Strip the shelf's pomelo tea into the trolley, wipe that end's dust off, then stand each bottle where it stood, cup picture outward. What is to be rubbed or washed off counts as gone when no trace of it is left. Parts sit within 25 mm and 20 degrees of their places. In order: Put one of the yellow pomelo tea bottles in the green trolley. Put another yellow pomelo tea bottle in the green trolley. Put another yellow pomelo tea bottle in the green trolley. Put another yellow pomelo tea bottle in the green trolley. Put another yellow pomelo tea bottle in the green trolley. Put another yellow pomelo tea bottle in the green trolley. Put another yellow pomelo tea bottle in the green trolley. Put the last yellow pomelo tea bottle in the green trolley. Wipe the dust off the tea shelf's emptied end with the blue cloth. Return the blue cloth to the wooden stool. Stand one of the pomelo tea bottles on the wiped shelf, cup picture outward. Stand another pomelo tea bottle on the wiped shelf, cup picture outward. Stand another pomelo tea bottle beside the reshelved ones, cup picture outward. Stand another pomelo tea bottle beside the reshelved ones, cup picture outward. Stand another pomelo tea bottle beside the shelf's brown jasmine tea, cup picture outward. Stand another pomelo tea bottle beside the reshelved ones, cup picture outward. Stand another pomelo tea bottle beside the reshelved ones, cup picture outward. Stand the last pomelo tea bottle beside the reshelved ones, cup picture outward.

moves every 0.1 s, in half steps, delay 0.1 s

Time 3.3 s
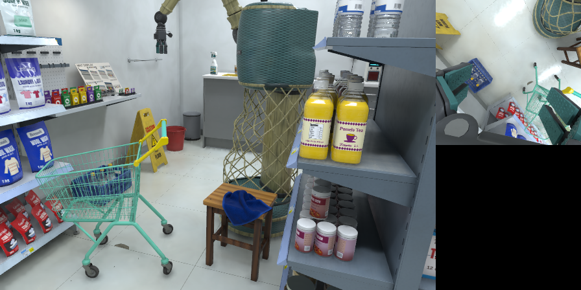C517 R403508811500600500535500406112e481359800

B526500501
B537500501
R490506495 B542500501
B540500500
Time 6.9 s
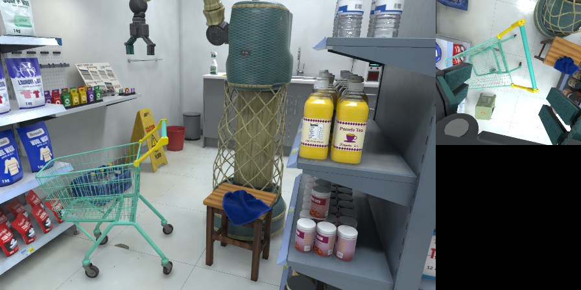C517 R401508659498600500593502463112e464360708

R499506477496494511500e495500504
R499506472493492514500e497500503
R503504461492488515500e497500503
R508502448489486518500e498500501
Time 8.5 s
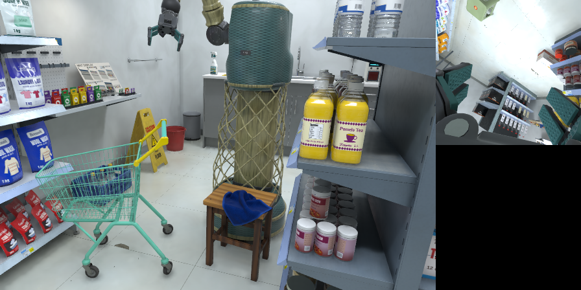C517 R450492590504568427597515519112e461360708

R647422422465452477500e484512487
R643420433466452476500e486514483
R637422449471452475500e486516480
R629424463475450477500e486516478
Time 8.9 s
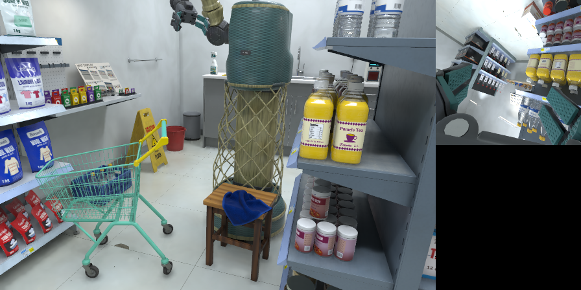C517 R477478577536549421589508545112e460362706

R618430478479452478500e486516475
R607438490485454479500e488516476
R595446500490456482500e489518478
R583454508493460485500e490516479
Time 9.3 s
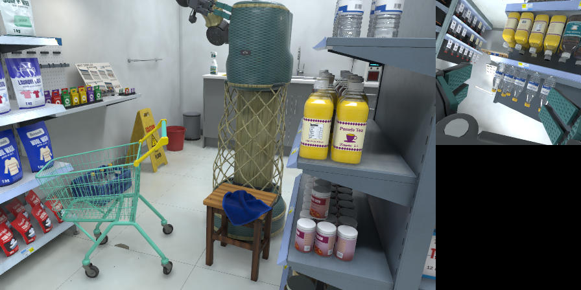C517 R503464573568531434569503572112e459365701

R569460513494464487500
R555466516497468490500
R543474516498474491500
R533480514498480494500e492510491
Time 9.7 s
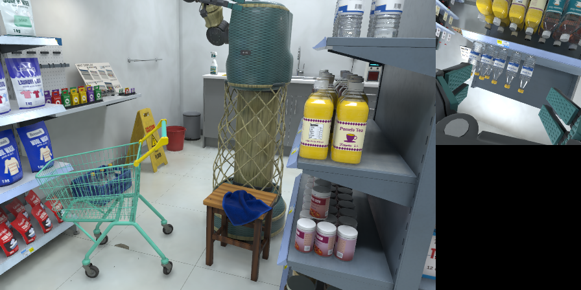C517 R518455576586523454547500588112e458367697

R522486510499484496500e491508492
R514492507500490497500e495504494
hold
hold
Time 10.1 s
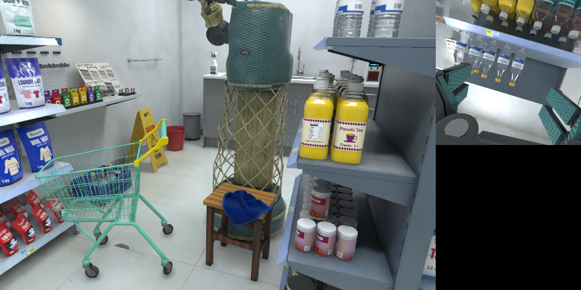C517 R521453578590521461540500592112e457368696

hold
hold
R500500500
R500504500e500506500
R501514502e501516502
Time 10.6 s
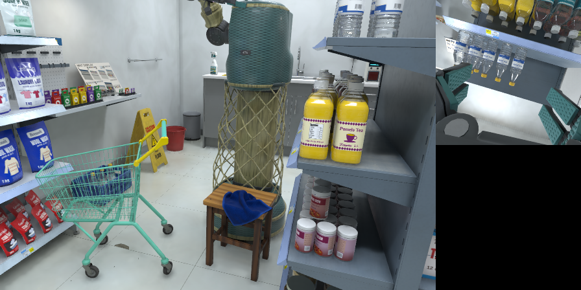C517 R521454578590521461540500592112e457369696

R501524502e501526502
R502532499e500534500
R502538499e499540498
R500546500e499544496
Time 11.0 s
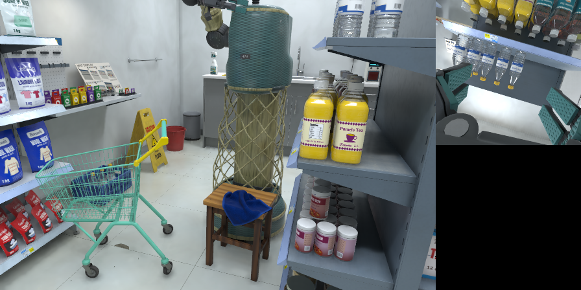C517 R521461577590521461540500592112e457376696

R500552500e498544494
R500546500e499542496
R500540500e500540500
R501538502e501540502
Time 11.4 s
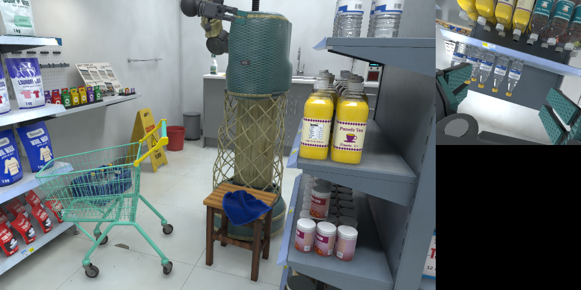C517 R521471577590521461540500592112e457385695

R501540502e500540500
R502538499e500540500
R502540499e500540500
R500540500e500540500
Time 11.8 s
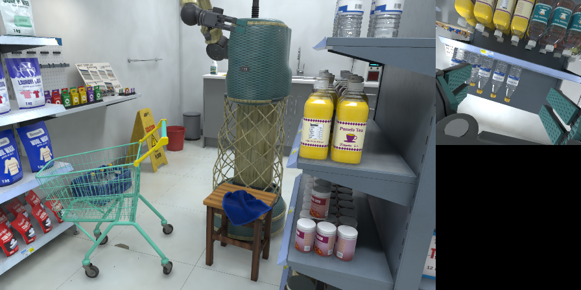C517 R521480577590521461540500592112e457394695

R501538502e501538502
R501540502e500540500
R500540500e500540500
R500538500e500540500
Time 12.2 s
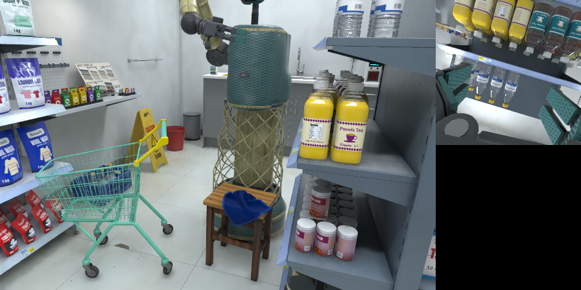C517 R521488578590521461540500592112e457401695

R500538500e500540500
R501538502e500540500
R500540500e500540500
R500540500e500540500
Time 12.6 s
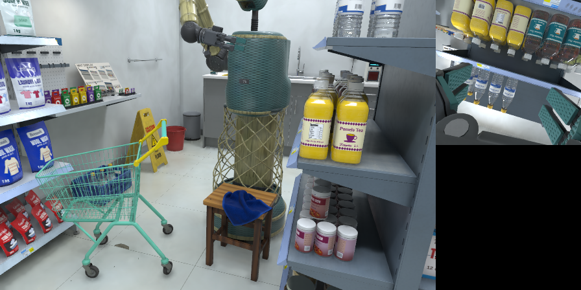C517 R521496578590521461540500592112e457409695

R502540499e500542500
R503540500e500542500
R500540500e500542500
R500542500e500542500
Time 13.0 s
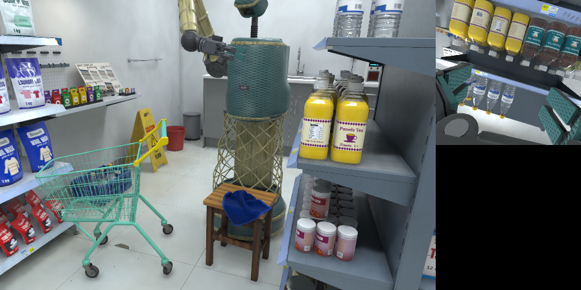C517 R521506578590521461540500592112e457421695

R500542500e500542500
R500540500e500540500
R500536500e501538502
R501532502e503538503
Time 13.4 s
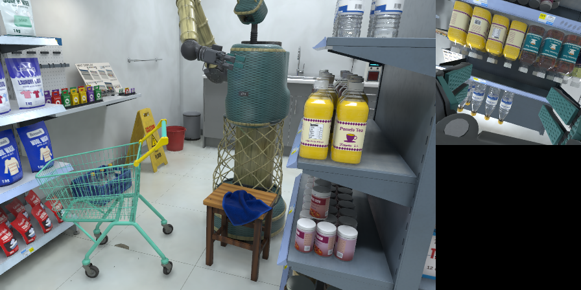C517 R521514577590521461540500592112e457427695

R501526502e502532506
R500516500e501520504
hold
hold
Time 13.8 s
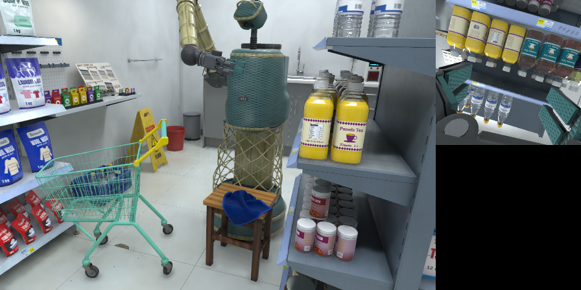C517 R521519578590521461540500592112e457434696

hold
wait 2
E502499
R503500500 E519492
E547481
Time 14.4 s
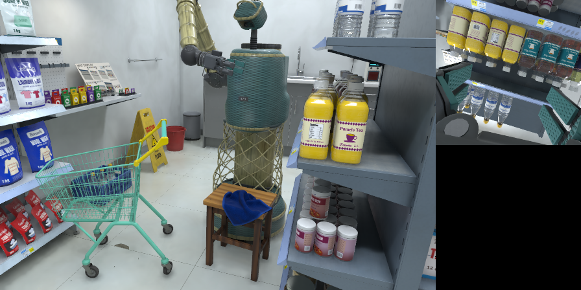C517 R521519578590521461540500592112e457434696

E575469
R500500500 E589463
E581466
E554478
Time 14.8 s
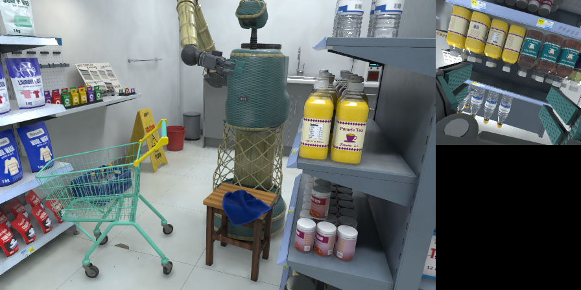C517 R521519578590521461540500592112e457434696

hold
hold
hold
hold
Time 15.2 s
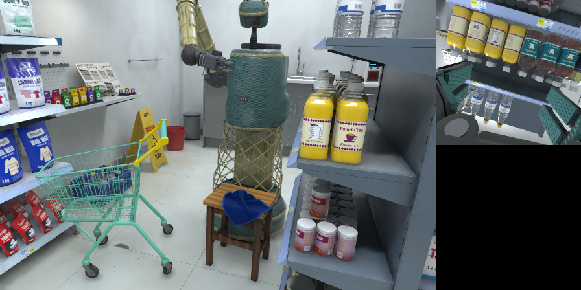C517 R521519578590521461540500592112e457434696

hold
hold
R511500495500500500460
R524500490500498500460
R545502482500498500460
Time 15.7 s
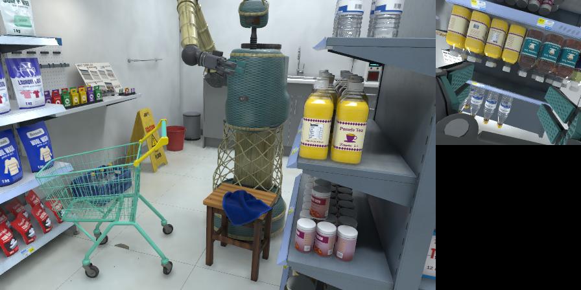C517 R524519576590521461540500592089e459434694

R563502473500496500466
R582502466
R593502459500496500500e547516457
R599504460500496500500e550520454
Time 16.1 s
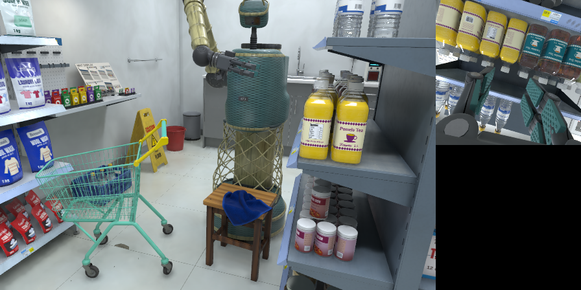C517 R538519570591521463537500593055e466436689

R597504460500496500500e554520453
R601502459498496501500e558520454
R603500459498496501500e560524453
R601502459500496500500
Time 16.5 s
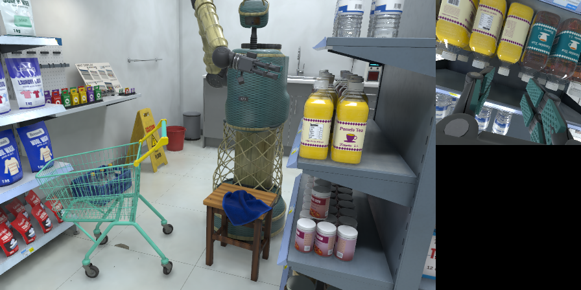C517 R560520561592521467533500594055e477440678

R597502460
R588500466499500498500
R574498474499500498500
R549500483
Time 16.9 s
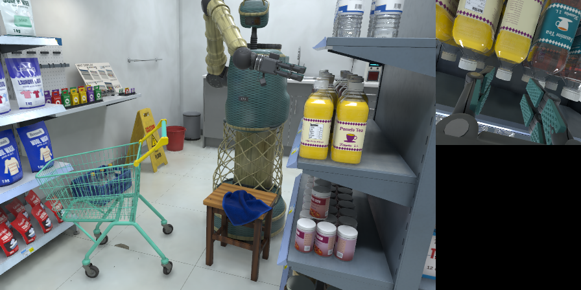C517 R580520553593521469531500595055e491446670

R530500490
R514500496
R504498499
hold
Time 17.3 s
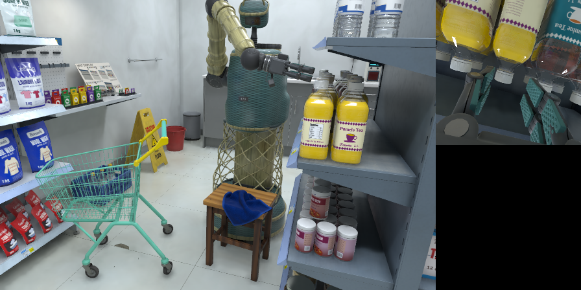C517 R586520551593521469532500595055e497448667

hold
R509504494
R519508487
R536514478e506526476
R547516473e493538465
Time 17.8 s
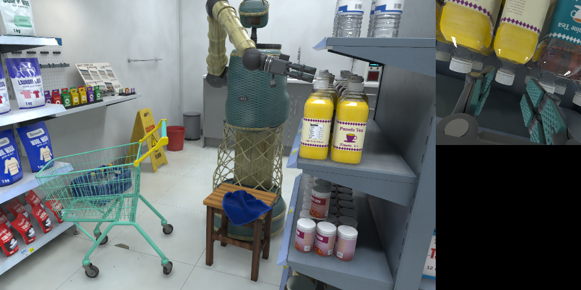C517 R588521550593521469532500595055e498449666

R549512475e502534468
R550504479e508528475
R544498488e501524481
R529500492e496518486
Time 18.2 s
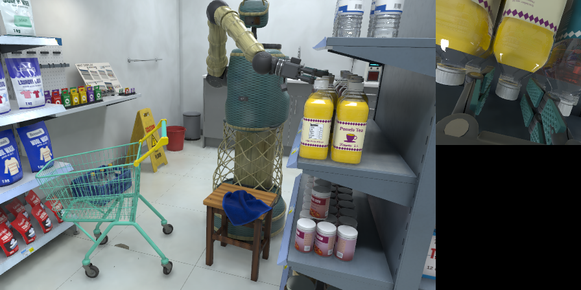C517 R598523544593521469531500595055e499456659

R513500495e496510493
hold
hold
hold
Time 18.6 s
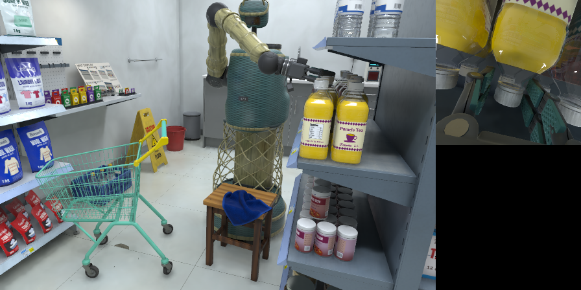C517 R602523543593521469532500595055e498459657

R501500502500500500460
R501500502500500500460
R500498500500500500460
R500500500500500500460
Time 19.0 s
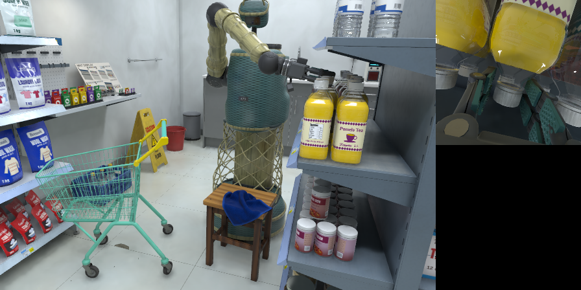C517 R603523543593521469532500595043e498459657

R498502499501500502490
R498502499501500502490
R498502499501500502490
hold
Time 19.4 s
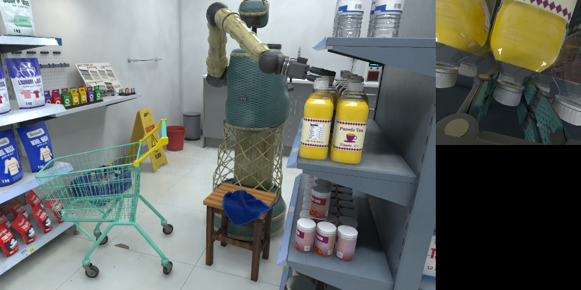C517 R603523543593520469531500595040e498459657

hold
hold
hold
R498496499
